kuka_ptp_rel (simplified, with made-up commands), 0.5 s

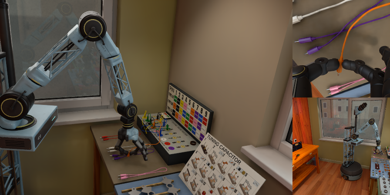R joints -8 38 8 124 -28 15 44, 596 131 808, 10 -1 -100, 99 -6 10, 4, tips 0 -16 157, 30 96 176, 0 12 159, -30 95 176. Torso joints 501. Base. Camera 609 -1118 1631, 4 93 -35, 100 -2 8

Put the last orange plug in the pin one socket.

PTP_REL {A1 10.69, A2 0.34, A3 9.21, A4 -4.45, A5 14.66, A6 4.09, A7 4.87}
GRIP(0.0)
SET_thumb({thumb_x 0.0, thumb_y 0.5, thumb_z -1.0})
SET_index({index_x 0.0, index_y -1.5, index_z 1.1})
